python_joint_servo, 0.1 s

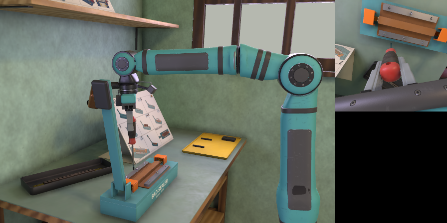R joints -25 -1 95 -1 89 -19, 589 237 1017, -4 -4 -100, -69 73 0, 31. Camera -184 1004 1305, 61 -77 -21, -78 -63 3
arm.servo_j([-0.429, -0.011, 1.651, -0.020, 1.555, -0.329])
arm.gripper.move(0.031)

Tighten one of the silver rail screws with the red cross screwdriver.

arm.servo_j([-0.443, -0.029, 1.635, -0.039, 1.561, -0.893])
arm.gripper.move(0.022)
